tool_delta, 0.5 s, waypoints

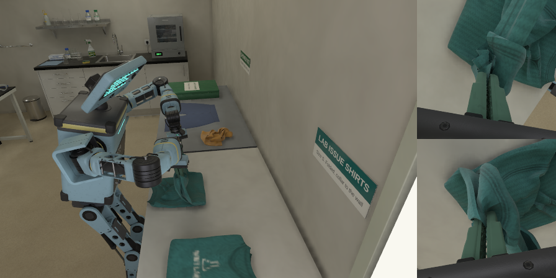R -169 837 1088, 10 98 15, -98 8 16, 4. L -190 828 1309, 13 98 -16, -94 7 -35, 3. Base. Camera 1042, -2 50 87, 100 3 0

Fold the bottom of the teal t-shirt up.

R473415467509498503496 L529415466509502498499
